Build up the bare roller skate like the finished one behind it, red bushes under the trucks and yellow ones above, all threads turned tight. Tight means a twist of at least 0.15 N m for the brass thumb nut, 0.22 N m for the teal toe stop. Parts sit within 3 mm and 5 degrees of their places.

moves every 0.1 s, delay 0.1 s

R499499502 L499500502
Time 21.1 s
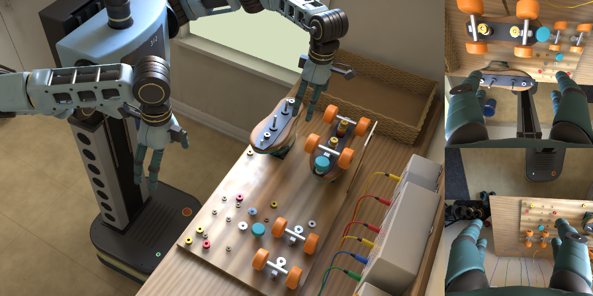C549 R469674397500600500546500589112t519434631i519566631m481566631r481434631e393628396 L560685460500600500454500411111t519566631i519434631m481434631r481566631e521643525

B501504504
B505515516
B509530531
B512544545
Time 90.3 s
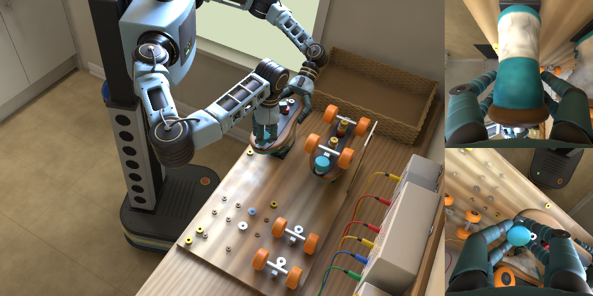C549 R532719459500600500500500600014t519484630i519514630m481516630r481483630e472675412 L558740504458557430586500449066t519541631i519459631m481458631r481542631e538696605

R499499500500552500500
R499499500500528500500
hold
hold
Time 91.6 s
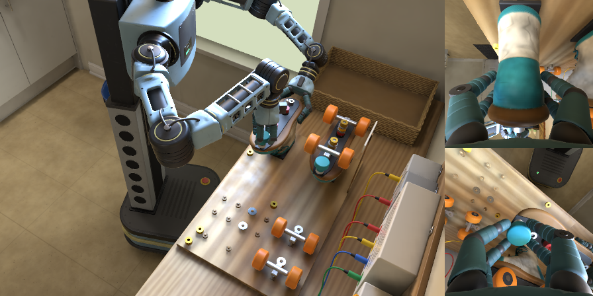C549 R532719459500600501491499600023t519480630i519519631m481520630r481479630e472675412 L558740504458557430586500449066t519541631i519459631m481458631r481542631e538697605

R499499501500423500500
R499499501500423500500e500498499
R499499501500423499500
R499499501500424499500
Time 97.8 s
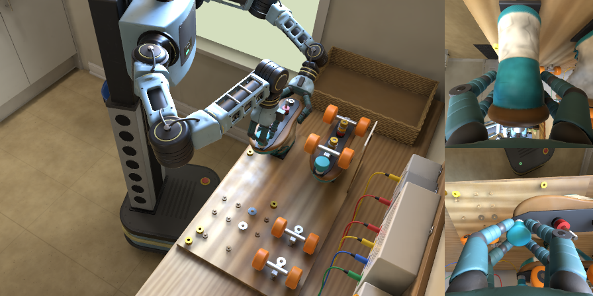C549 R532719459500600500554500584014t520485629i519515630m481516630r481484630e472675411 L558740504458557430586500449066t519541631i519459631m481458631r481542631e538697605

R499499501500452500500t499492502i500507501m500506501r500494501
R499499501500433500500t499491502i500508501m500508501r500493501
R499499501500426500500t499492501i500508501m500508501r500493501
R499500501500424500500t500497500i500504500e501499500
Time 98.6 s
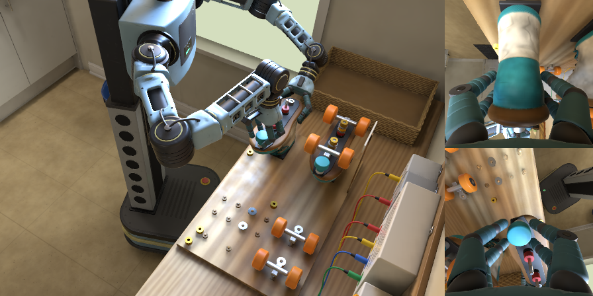C549 R532719459500600500424499565032t519476631i519524631m481524631r481476631e472675412 L558740504458557430586500449066t519541631i519459631m481458631r481542631e538696605

R499500501500423500500
R499499501500424500500e501499500
R499499501500424499500
R499499501500424500500
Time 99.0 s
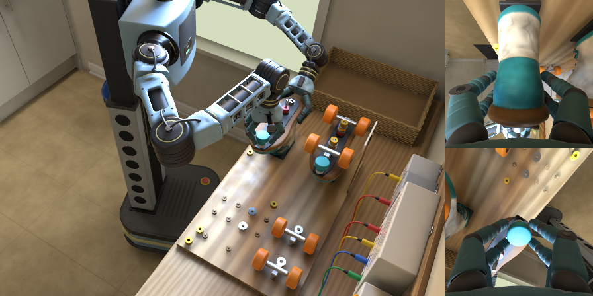C549 R532719459499600500400499492032t519476631i519524631m481524631r481477631e473676412 L558740504458557430586500449066t519541631i519459631m481458631r481542631e538696605

R499500500500424500500
R499500500500424500500
R499499501500424500500
R499499501500423500500e501497500
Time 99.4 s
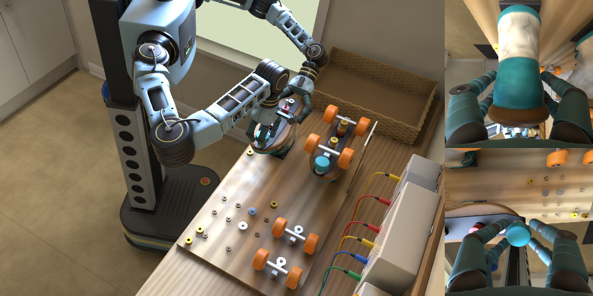C549 R532719459500600500453500412031t519476631i519524631m481524631r481477631e473676412 L558740504458557430586500449066t519541631i519459631m481458631r481542631e538696605

R499499501500423500500
R499499501500424500500
R499499501500424500500
R499499501500424500500
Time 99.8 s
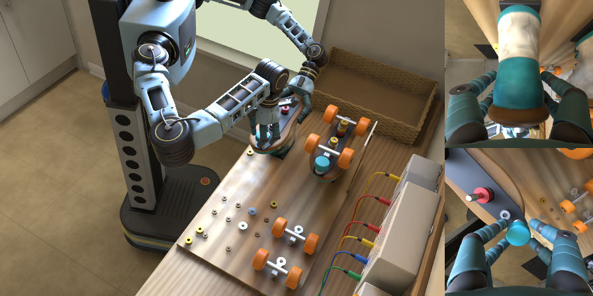C549 R532719459500600499539499408031t519476631i519524631m481524631r481477631e472675412 L558740504458557430586500449066t519541631i519459631m481458631r481542631e538697605

R499500501500423500500
R499500501500424500500
R499500501500424500500
R499499500500424500500
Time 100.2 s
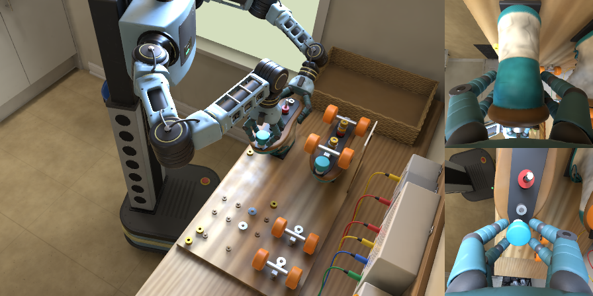C549 R532719459501600500596499473031t519476631i519524631m481524631r481477631e472676412 L558740504458557430586500449066t519541631i519459631m481458631r481542631e538697605

R499499500500427500500e500498500
R499499501500448501500
R499499501500472500500
hold
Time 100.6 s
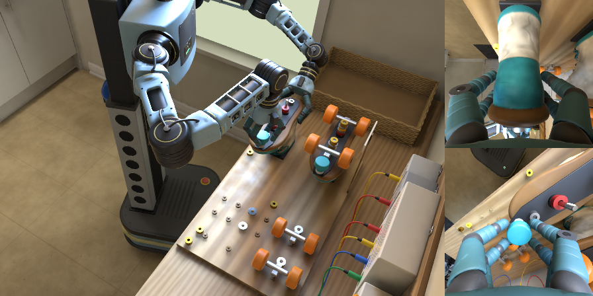C549 R531719459500600500590499543031t519476631i519524631m481524631r481477631e472675411 L558740504458557430586500449066t519541631i519459631m481458631r481542631e538696605

hold
hold
Rt500505500i500495500m500495500r500505500
R499500501500505500500
R499500501500525500500t500505500i500495500m500495500r500505500
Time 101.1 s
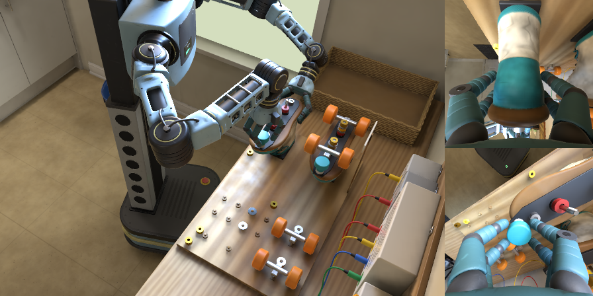C549 R531719459501600500587499550030t519477631i519523631m481523631r481478631e472675411 L558740504458557430586500449066t519541631i519459631m481458631r481542631e538696605

R499500501500549500500t500505500i500495500m500495500r500505500
R499499501500567500500t500501500i500501500m500495500r500505500
R499499501500574500500t500503499i500496499m500495499r500504499
R499500501500576500500t500509496i500486494m500486494r500514494
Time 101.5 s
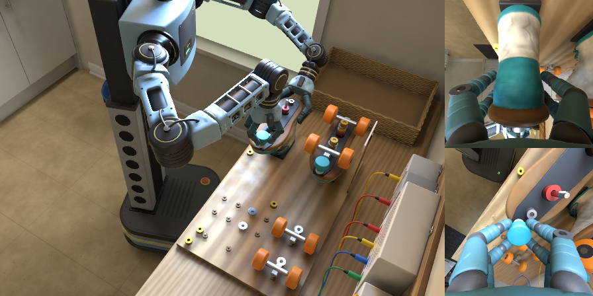C549 R531719459501600500600499508021t519482631i519519631m481519631r481482631e472676412 L558740504458557430586500449066t519541631i519459631m481458631r481542631e538696605

R499500501500576500500t500516493i500476489m500477489r500522489e501499500
R499499501500577500500t500516493i500475489m500475488r500524488
R499499501500577500500m500477489
R499499501500577500500
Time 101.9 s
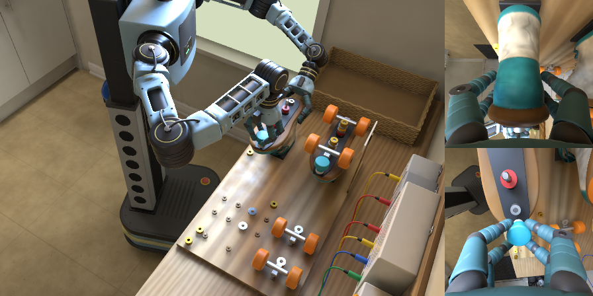C549 R531719459500600500569500428016t519484630i519516630m481516630r481485630e472676412 L558740504458557430586500449066t519541631i519459631m481458631r481542631e538696605

R499499501500576500500
R499499501500576500500e501499500
R499499501500576500500
R499499501499577500500
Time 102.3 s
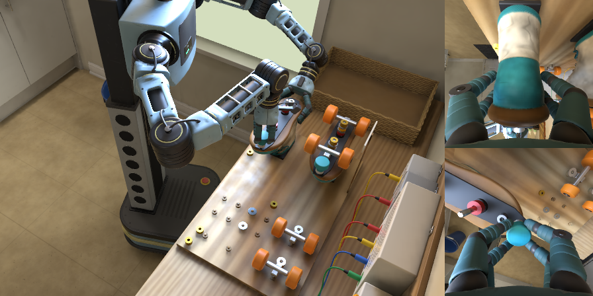C549 R532719459500600500498500400016t519484630i519516630m481516630r481485630e472676412 L558740504458557430586500449066t519541631i519459631m481458631r481542631e538696605

R499499501499577500500
R499499501500577500500
R499499500500576500500e501496500
R499499500500576500500
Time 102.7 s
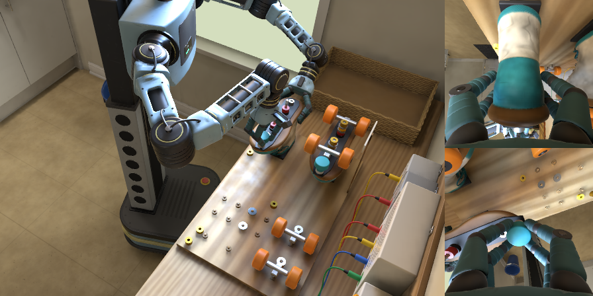C549 R532719459500600500415500448016t519484630i519516630m481516630r481485630e472676412 L558740504458557430586500449066t519541631i519459631m481458631r481542631e538696605

R499499500500576500500
R499499501500577500500
R499499501500577500500
R499499501500577500500
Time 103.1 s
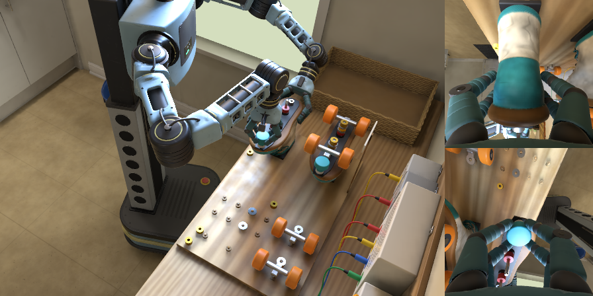C549 R532720459500600500406500533016t519484630i519516630m481516630r481485630e472675412 L558740504458557430586500449066t519541631i519459631m481458631r481542631e538697605

R499499501500576500500
R499499501500576500500
R499499501500576500500
R499499501500577500500e502498501
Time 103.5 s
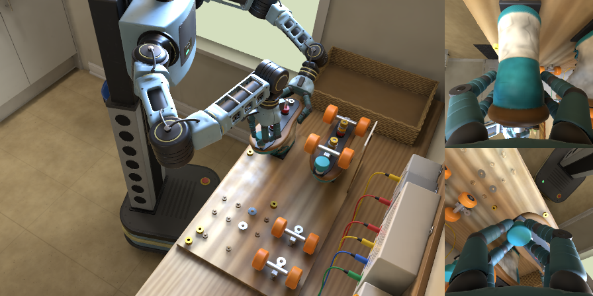C549 R532720459500600500457500590016t519484630i519516630m481516630r481485630e472675412 L558740504458557430586500449066t519541631i519459631m481458631r481542631e538697605

R499499501500573500500
R499499501500552500500
hold
R499499501500509500500
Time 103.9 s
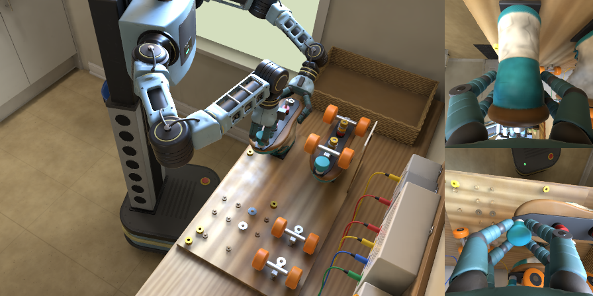C549 R532720459500600500547500588016t519484630i519516630m481516630r481485630e472675412 L558740504458557430586500449066t519541631i519459631m481458631r481542631e538696605

Rt499509497i501484494m501485494r501516493
hold
hold
Rt500505498i500492497m500492497r500509497
R499499501500496500500t500501500i500499500m500499500r500501500
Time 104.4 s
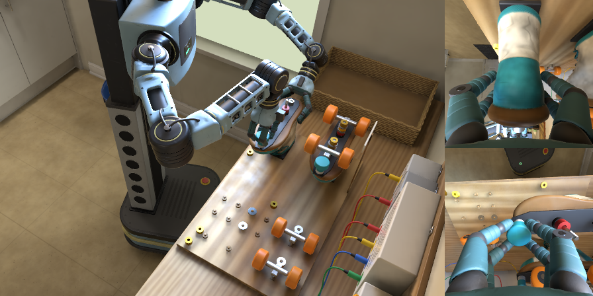C549 R532720459500600501554500584017t519484630i519517630m481516630r481484630e472675412 L558740504458557430586500449066t519541631i519459631m481458631r481542631e538696605

R499499501500476500500t500498500i500502500m500502500r500498500
R499499501500452500500t500496500i500504500m500504500r500496500
R499499501500434500500
R499499501500427500500t500497500m500503500
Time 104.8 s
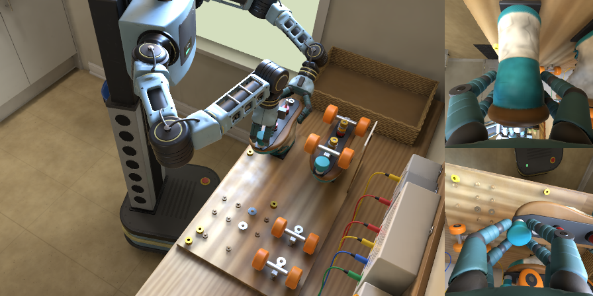C549 R532719459500600501524499597024t519481630i519520631m481519631r481481631e472675412 L558740504458557430586500449066t519541631i519459631m481458631r481542631e538696605

R499499501500426500500i500501500m500502500r500498500e500498499
R499500501500426500500t500498500i500502500m500502500r500497500
R499500501500426499500m500502500
R499500501500426499500
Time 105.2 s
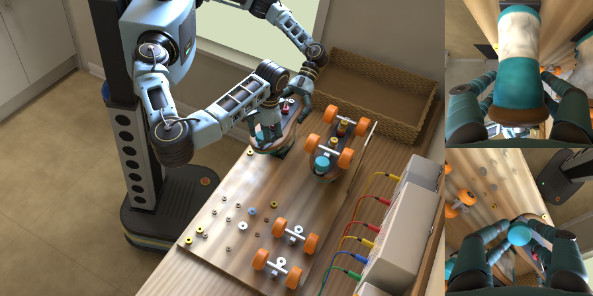C549 R532719459499600501442499582028t519478630i519522631m481522631r481478631e472675412 L558740504458557430586500449066t519541631i519459631m481458631r481542631e538696605

R499499501500425499500
R499499501499425500500
R499499501499425500500t500499500
R499499501500426500500m500501500
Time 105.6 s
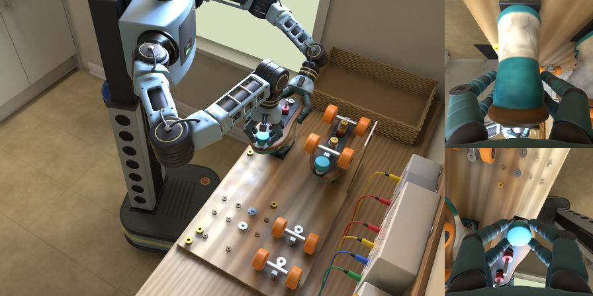C549 R532719459500600500400500508030t519477630i519523631m481523631r481477631e472675412 L558740504458557430586500449066t519541631i519459631m481458631r481542631e538696605

R499499500500426500500e501497500
R499500500500426500500
R499499500500425500500
R499499501500425500500
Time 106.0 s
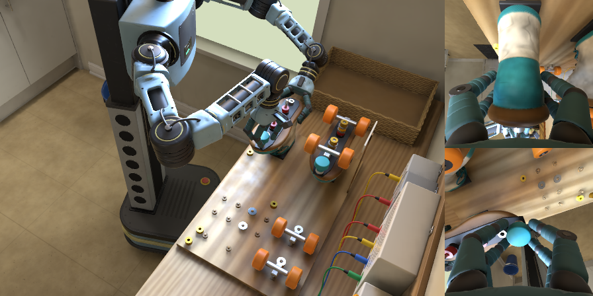C549 R532720459499600500429499429030t519476630i519523631m481524631r481477631e472675412 L558740504458557430586500449066t519541631i519459631m481458631r481542631e538697605

R499499501500425500500
R499500501500426500500
R499500501500426500500
R499500501500426500500
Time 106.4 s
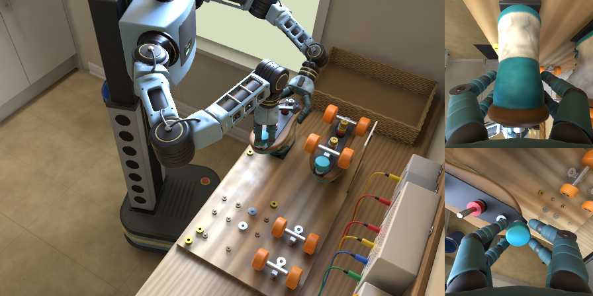C549 R532719459500600499498499400031t519476630i519523631m481524631r481477631e472676412 L558740504458557430586500449066t519541631i519459631m481458631r481542631e538697605

R499499501501425500500e500498500
R499499501500425500500
R499499501500425500500
R499500501500429500500
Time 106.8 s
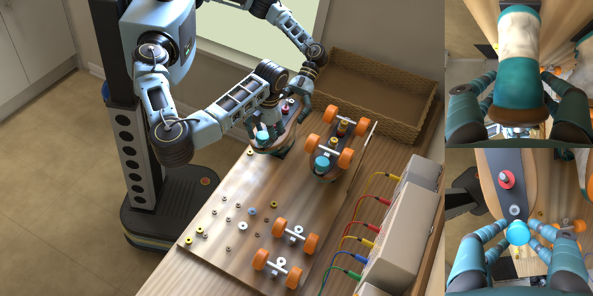C549 R532719459500600500582500443031t519476630i519523631m481524631r481477631e472675412 L558740504458557430586500449066t519541631i519459631m481458631r481542631e538696605

R499499501500450500500
R499499501500473500500
hold
hold
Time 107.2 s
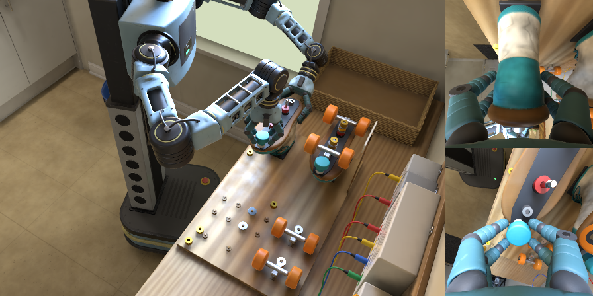C549 R531719459500600500600500495031t519476630i519523631m481524631r481477631e472676412 L558740504458557430586500449066t519541631i519459631m481458631r481542631e538696605

hold
Rt500503500i500496500m500496500r500505500
R499499501500505500500
R499499501500523500500t500504500m500496500
R499500501500545500500t500503500i500496500m500496500r500505500
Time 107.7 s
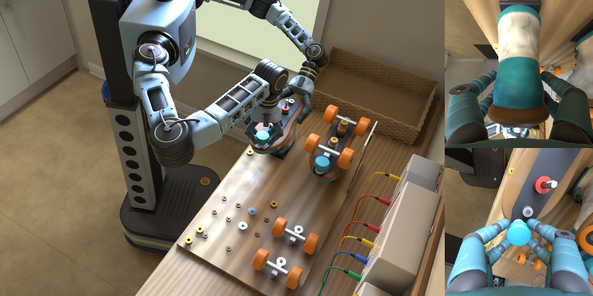C549 R531719459500600500600500492025t519479630i519520631m481521631r481481631e472676412 L558740504458557430586500449066t519541631i519459631m481458631r481542631e538696605

R499500501500562500500t500503500i500496500m500496500r500502500
R499500501500569500500t500503500i500501500m500496500r500499500e501498500
R499500501500571500500i500495499m500495499r500506499
R499500501500571500500t500510496i500482493m500483493r500520492
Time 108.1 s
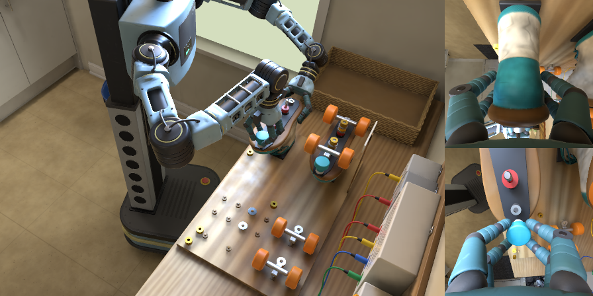C549 R531719459500600500579500439021t519481631i519519631m481518631r481482631e472676412 L558740504458557430586500449066t519541631i519459631m481458631r481542631e538696605

R499500501500571500500t500518492i500470485m500471485r500531484
R499500501500571500500t499520490i500467482m500469482r500533481
R499499501499571500500m500470483
R499499501499571500500t499518492m500471484
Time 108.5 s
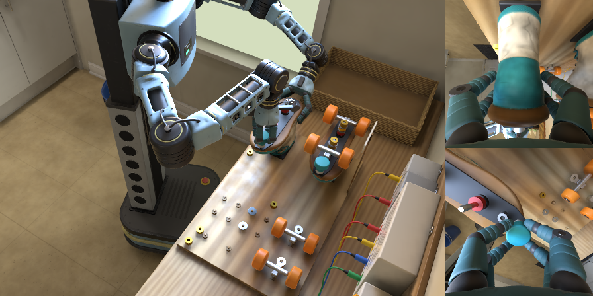C549 R531720459500600500498500400015t519485629i519516630m481515630r481485630e472676412 L558740504458557430586500449066t519541631i519459631m481458631r481542631e538696605

R500499501499571500500e502497500
R500499501500571499500
R499499500500571499500
R499499501500571500500
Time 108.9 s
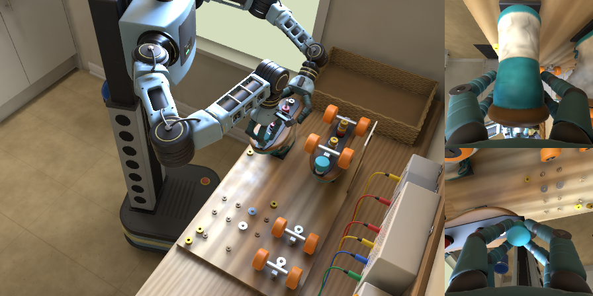C549 R532720459500600500425500434015t519485629i519515630m481515630r481485630e472675412 L558740504458557430586500449066t519541631i519459631m481458631r481542631e538696605

R499499501500571500500
R499499501500567500500
R499499501500548500500 Li501543487m501543487r501457488
hold
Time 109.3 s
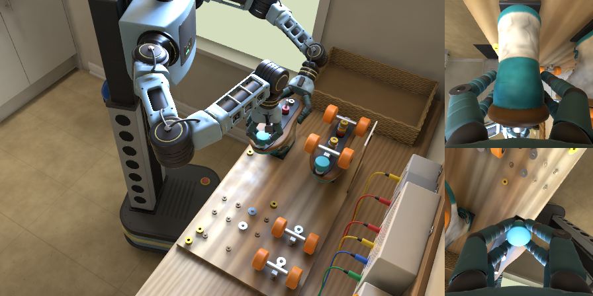C549 R532720459500600500400500509015t519485629i519515630m481514630r481485630e472675412 L558740504458557430586500449066t519541631i519459631m481458631r481542631e538696605

hold
R499499501499502500500t499512495i500476488m500479489r500525487
Rt499511496i500478490m500481491r500523489
hold
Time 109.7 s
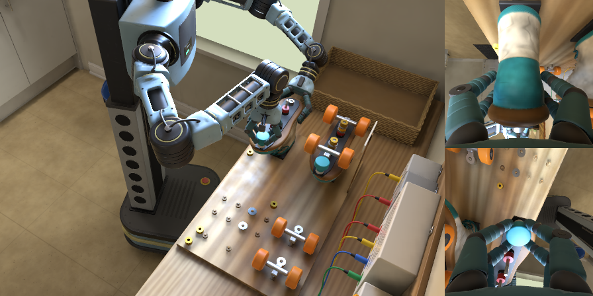C549 R532720459500600500403500522015t519484629i519516630m481515630r481485630e472676412 L558740504458557430586500449066t519541631i519459631m481458631r481542631e538696605

hold
R499499500500516500500
R499499500500533500500
R499499500500546500500
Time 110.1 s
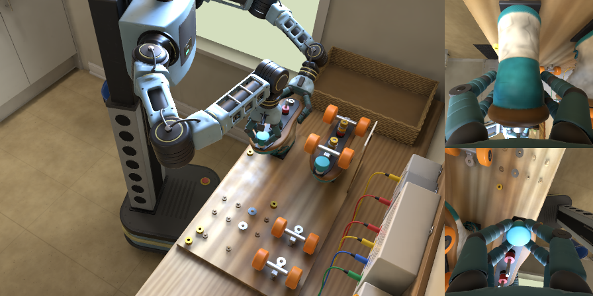C549 R532720459500600500405500530016t519484629i519516630m481515630r481485630e472676412 L558740504458557430586500449066t519541631i519459631m481458631r481542631e538696605

R499499501500547500500t499513495i500476488m500479490r500525487
R499499501500534500500t499515494i500473486m500475488r500528485
Rt499517492i500470483m500472485r500531482
R499499501500506500500t499515494i500472485m500474487r500529484
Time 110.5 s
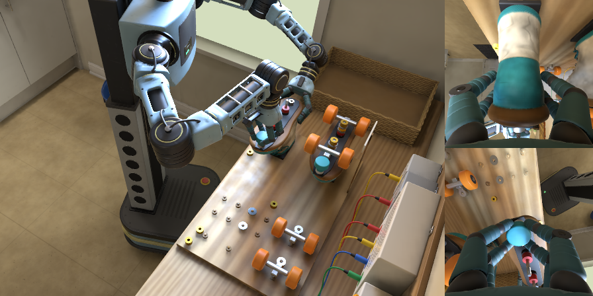C549 R532720459500600500430500571015t519484629i519516630m481515630r481485630e472676412 L558740504458557430586500449066t519541631i519459631m481458631r481542631e538696605

Rt499511496i500478489m500480491r500523489
Rt499513495i500475487m500477489r500526486
Rt499516493i500472484m500474486r500529483
R499499500500509500500t499515493r500529484
R499499500500524500500t499511496i500478489m500480491r500523489e499497499
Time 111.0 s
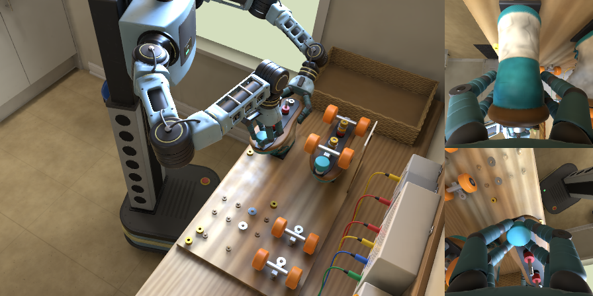C549 R532720459500600500432499573015t519484629i519516630m481515630r481485630e472676412 L558740504458557430586500449066t519541631i519459631m481458631r481542631e538696605

R499499500500539500500
R499499501499547500500t499513495i500474487m500477488r500526486
R499500501500541500500t499516494i500471485m500473486r500529484
R499499501500526500500t499518492i500469482m500471483r500532481
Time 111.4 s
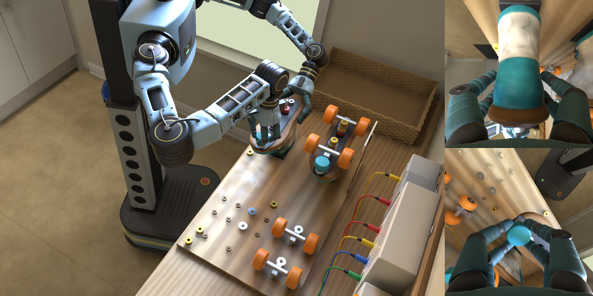C549 R532720459500600500468500595015t519484629i519516630m481515630r481485630e472675412 L558740504458557430586500449066t519541631i519459631m481458631r481542631e538696605

Rt499515493i500472484m500474486r500529484
Rt499517492i500469482m500471483r500531481
hold
Rr500531482
R499499501500504500500
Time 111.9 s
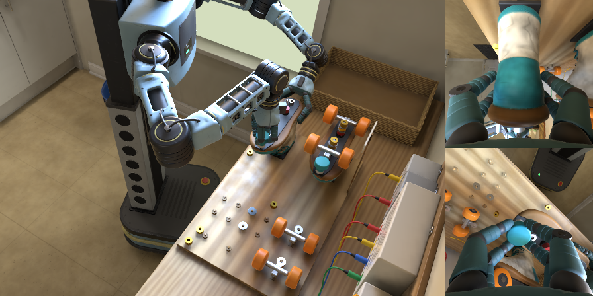C549 R532720459500600501483499599015t519485629i519516630m481515630r481485630e472675412 L558740504458557430586500449066t519541631i519459631m481458631r481542631e538696605

R499499501500524500500
R499499501500543500500
R499499501499541500500
hold
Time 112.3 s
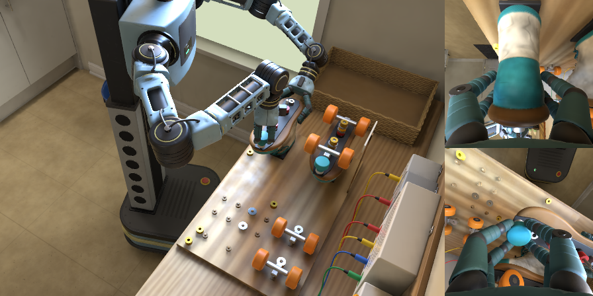C549 R532720459500600501504499600015t519485629i519516630m481515630r481485630e472675412 L558740504458557430586500449066t519541631i519459631m481458631r481542631e538696605

R499499501500509500500
hold
R499499500
hold
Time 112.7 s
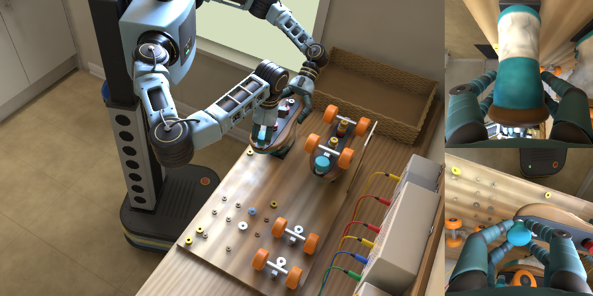C549 R531720459500600501524499597015t519485629i519515630m481515630r481486630e472676412 L558740504458557430586500448066t519541631i519459631m481458631r481542631e538696605

Rt500509497i500483493m500484493r500517493
Rt500499500i500499500m500499500r500499500
Rt500498500i500502500m500502500r500498500
Rt500496500i500504500m500504500r500496500
hold
Rr500497500
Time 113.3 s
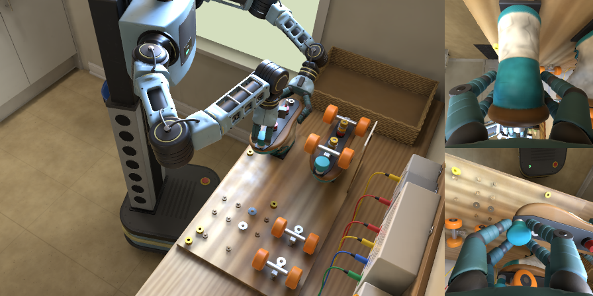C549 R532720459500600501524499597020t519482630i519518631m481518631r481484630e472676412 L558740504458557430586500449066t519541631i519459631m481458631r481542631e538696605

hold
Rt500501500
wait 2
R499497501
R499492501
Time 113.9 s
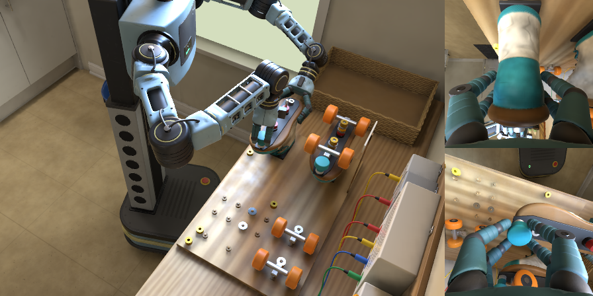C549 R532720459500600501525499597024t519481630i519520631m481520630r481480630e472676411 L558740504458557430586500449066t519541631i519459631m481458631r481542631e538696605

R500483496
R501472488500501500500
R503476471499503500500t500499500i500501500m500502500r500498500
R505493450499504500500t500498500i500501500r500497500
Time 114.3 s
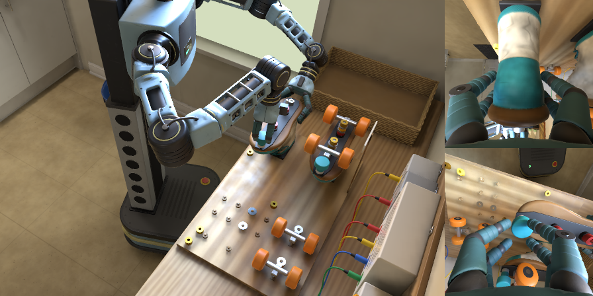C549 R532714456500600501526499597024t519481630i519521631m481520630r481480630e472674411 L558740504458557430586500449066t519541631i519459631m481458631r481542631e538696605

R507515434499506500500t499497501i500502500m500502500
R508530426500507500500m500502500
R508538425499508500500t500498501r500498500
R508542426499508500500m500501501r500499501
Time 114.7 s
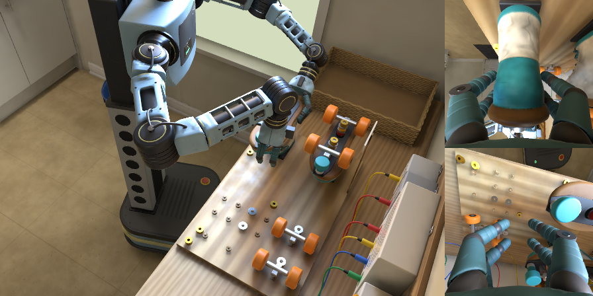C549 R535718435500600501532499595029t518478631i519522631m481522630r481478630e464674410 L558740504458557430586500449066t519541631i519459631m481458631r481542631e538696605

R507544428498509499500
R507545429498509499500t500499500i500501500
R507546430498509499500e508505501
R507547431498508499500e515508503
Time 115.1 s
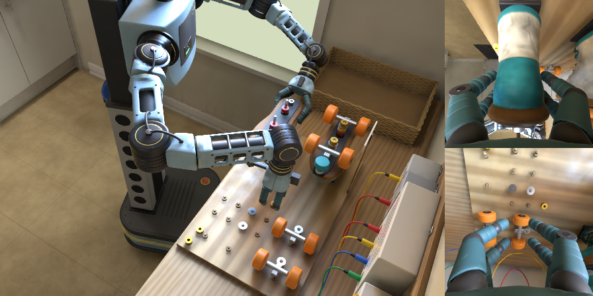C549 R538733410500600501542499591030t519477631i519523631m481523631r481477631e461676409 L558740504458557430586500449066t519541631i519459631m481458631r481542631e538696605

R507546434498507499500
R506544439498506499500
R505538449498505499500
R503529463
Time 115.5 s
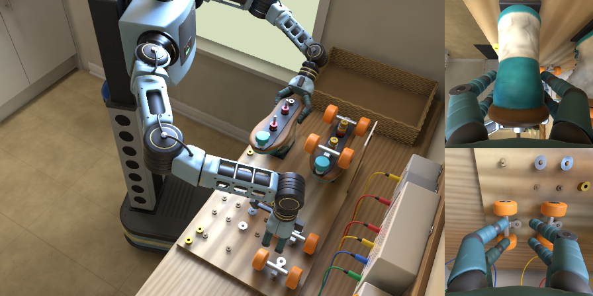C549 R540748388500600501549499587031t519476631i519523631m481523631r481477631e467680411 L558740504458557430586500449066t519541631i519459631m481458631r481542631e538696605

R502518478
R500509490
hold
R499500500499501500500
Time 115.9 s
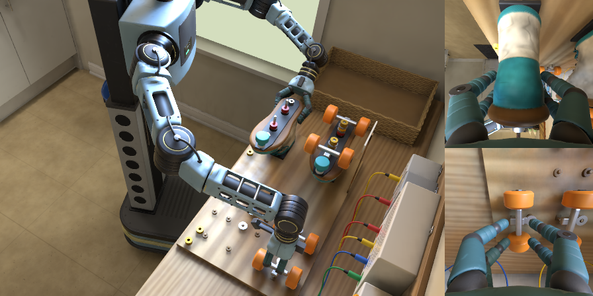C549 R541755380500600500551500586031t519476631i519523631m481523631r481477631e473683413 L558740504458557430586500449066t519541631i519459631m481458631r481542631e538696605

hold
hold
hold
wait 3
R500498502
